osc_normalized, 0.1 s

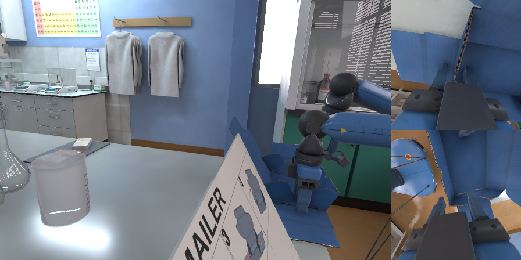R 392 -46 909, 16 2 -99, 99 -1 16, 55. L 460 121 815, 0 0 -100, 0 -100 0, 40. Base. Camera 610 736 1167, 24 -93 -26, -97 -25 3

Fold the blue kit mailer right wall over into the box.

[0.124, -0.062, 0.020, 0.024, 0.145, 0.005, -0.86, 0.000, 0.000, 0.000, 0.000, 0.000, 0.000, 0.14, 0.000, 0.000, 0.000]
